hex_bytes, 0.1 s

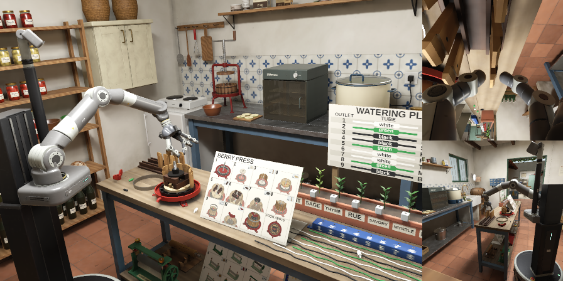R -231 675 1965, 37 89 -26, 64 -4 76, 22, tips 0 -24 176, 30 125 157, 0 21 178, -30 125 157. Base. Camera 799, -2 30 95, 100 8 0

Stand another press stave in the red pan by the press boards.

800800800800800800EBE800800800800800800800800800800800800800800800
